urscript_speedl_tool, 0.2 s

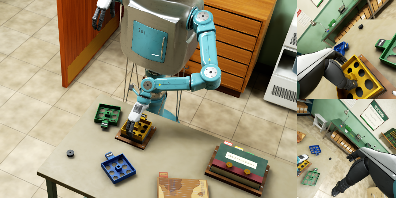R -94 1013 1539, 0 100 0, -49 0 -87, 96, tips 15 -12 123, 21 106 124, 4 106 125. L 58 1473 1363, 1 100 -2, 40 1 91, 65, tips 15 -7 124, 21 -87 126, 4 -88 125. Base. Camera 1530, 6 68 73, 100 -9 0

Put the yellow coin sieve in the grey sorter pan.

speedl(in_tool([0.000, 0.000, 0.000, 0.00, 0.00, 0.00]), a=5) # right
rq_move(0) # right
set_thumb([0.000, 0.000, 0.000]) # right
set_index([0.000, 0.000, 0.000]) # right
set_middle([0.000, 0.000, 0.000]) # right
speedl(in_tool([0.000, 0.000, 0.000, 0.00, 0.00, 0.00]), a=5) # left
rq_move(54) # left
set_thumb([0.000, 0.039, 0.000]) # left
set_index([0.000, -0.030, -0.001]) # left
set_middle([0.000, -0.026, 0.000]) # left
set_base([0.000, 0.000, 0.00])
